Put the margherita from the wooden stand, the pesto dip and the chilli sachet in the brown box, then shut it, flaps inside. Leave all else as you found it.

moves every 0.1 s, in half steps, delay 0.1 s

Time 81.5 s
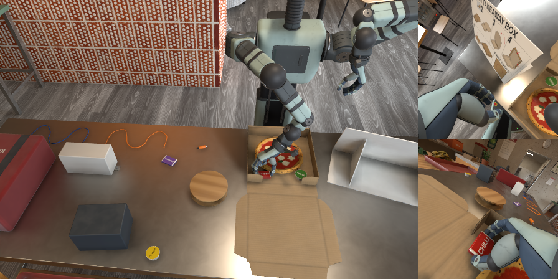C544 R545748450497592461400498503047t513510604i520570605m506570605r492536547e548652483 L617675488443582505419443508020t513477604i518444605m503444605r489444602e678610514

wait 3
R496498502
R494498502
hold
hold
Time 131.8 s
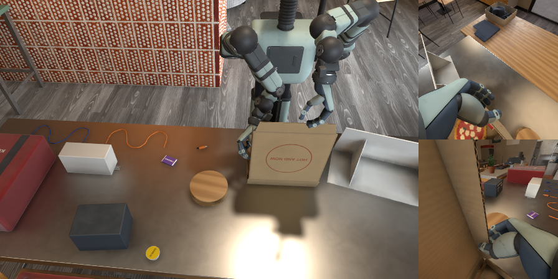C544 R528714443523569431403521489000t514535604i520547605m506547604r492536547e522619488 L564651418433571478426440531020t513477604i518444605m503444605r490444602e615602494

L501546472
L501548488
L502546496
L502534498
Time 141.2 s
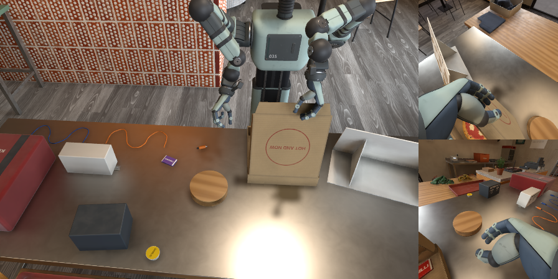C544 R508707483536576446408519465020t512523604i520556605m506555605r492533556e487610532 L567664444433571478426441532020t513477604i518444605m503444605r489444602e622607514

B498500500
B497500500
B494500500
Lr499499500 B493501500
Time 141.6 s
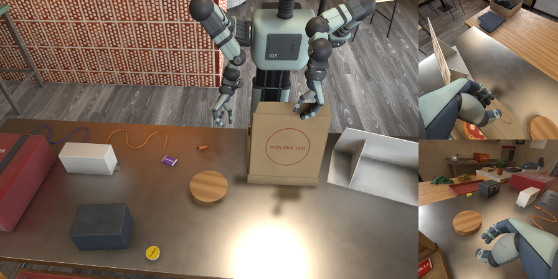C544 R508707484536576446408519465020t512523604i520556605m506555605r492533556e487610533 L567664445433571478426440532020t513477604i518444605m503444605r490445602e622607515

B494500500
hold
hold
hold
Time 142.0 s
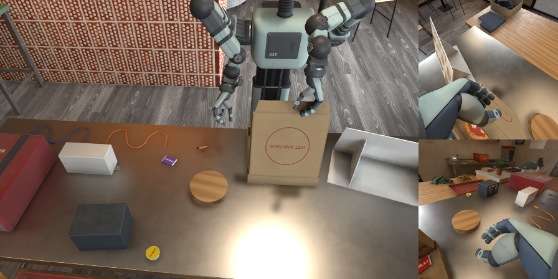C544 R508707487536576445408518465020t512523604i520556605m506555605r492533556e488610535 L567664448433571478426441532020t513477604i518444605m503444605r489444602e622607517

hold
hold
hold
hold
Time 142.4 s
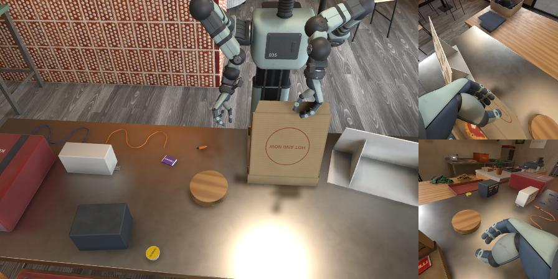C544 R508708486536576446408519466020t512523604i520556605m506555605r492533556e488610535 L567664447433571478426441532020t513477604i518444605m503444605r489444602e622607517

hold
hold
R502500494502496502500t501497500i500502500m500503500 L503506512502500500500
R501502488504490502500t501494500i500506500m500506500 L505512528506500500500
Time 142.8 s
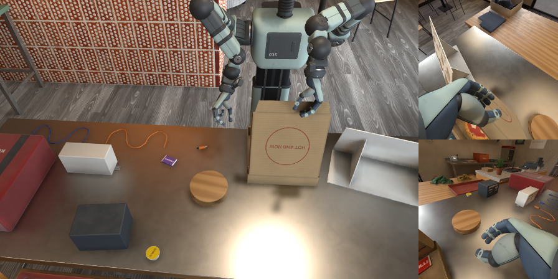C544 R508707486536576446408519465020t512523604i520556605m506555605r492533556e488610535 L567664448433571478426441532020t513477604i518444605m503444605r489444602e622607517

R501504478504482502500t500491500i500509500m500509500 L509520548512498499500
R500504468506478504500t500489500i500511500m500511500 L509528560516498499500
R500506462508474506500t500488500i500511500m500511500 L508534568520498499500
R502506460508472506500t500488500i500511500m500511500 L508538568520498499500
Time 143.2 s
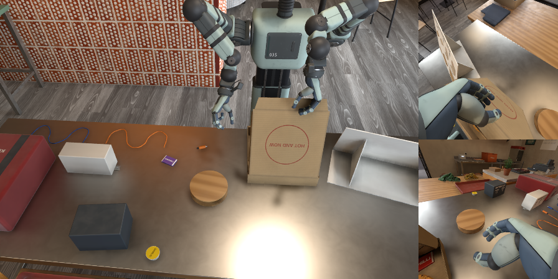C544 R508708482540578453412518456036t512515604i520564605m506564605r492533556e480613538 L568668456434573483426439527020t513477604i518444605m503444605r489444602e626606518

R502506460508472506500t500488500i500511500m500511500 L509540566520500499500
R502506460508472506500t500490500i500510500m500510500 L507540564518500499500
R502506460508472506500 L507538556514500499500
R502506460508472504500 L507536550510500499500
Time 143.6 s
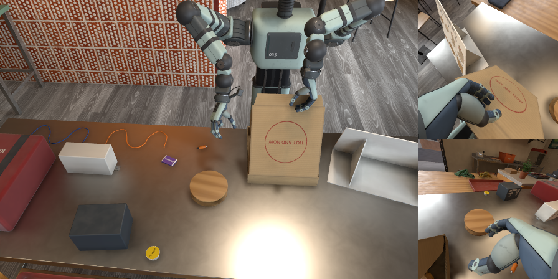C544 R508710473545582466422519441064t512501604i520578605m506578605r492533556e474618540 L570677469435575492425437518020t513477604i518444605m503444605r489444602e631608517

R502504460508474504500 L506534546508500500500
R502506462508474506500 L506532542
R505504472506480504500 L504524532502500500500
R503502482504486502500 L503516522502500500500
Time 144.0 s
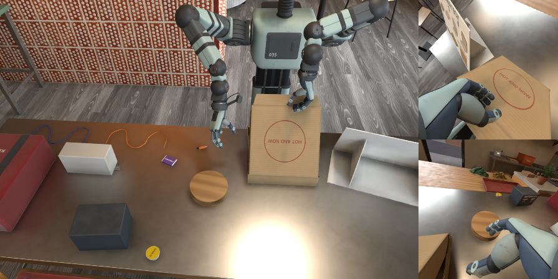C544 R508712465548586480434520428070t512498604i520581605m506581605r492533556e474621538 L570684479435576496424436514020t513477604i518444605m503444605r489444602e635610515

R502498492 L503508512
hold
hold
hold
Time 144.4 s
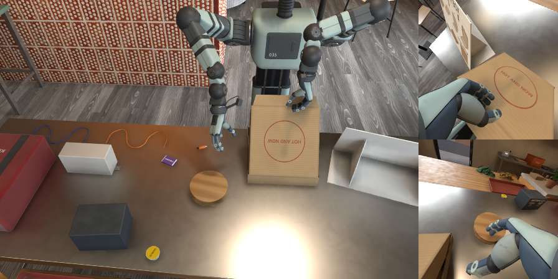C544 R509712462548586485438521424070t512498604i520581605m506581605r492533556e474621536 L571686481435576497424436513020t513477604i518444605m503444605r489444602e636610515

hold
hold
L504500502
hold
Lr501500500
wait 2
R510502499502492502500 L502506508502500500500
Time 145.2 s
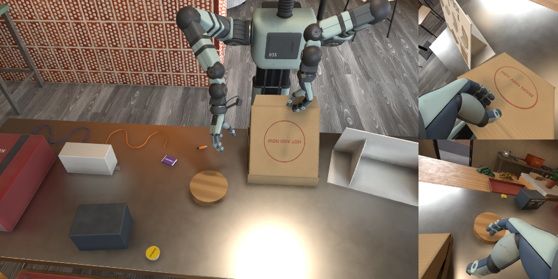C544 R509712462548586485438521424070t512498604i520581605m506581605r492533556e474621536 L571686481435576497424436513020t513477604i518444605m503444605r490444602e636610515

R518504497504486504500 L503514516r499500500
R528508493506476504500 L503526526
R537512488508468506500 L504536534502500500500
R543514488510464505500 L506542538
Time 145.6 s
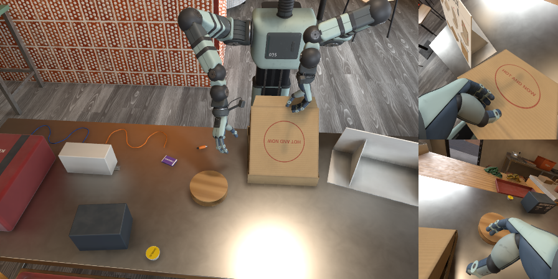C544 R513714461547588497450523416070t512498604i520581605m506581605r492533556e477622532 L571692486436576498424436512020t513477604i518444605m503444605r490444602e636612513

R547514486512464507500 L506544540r500499500
R551514487510466505500 L506546540
R559512487508470506500 L504548538
R569512488508472506500 L504552536
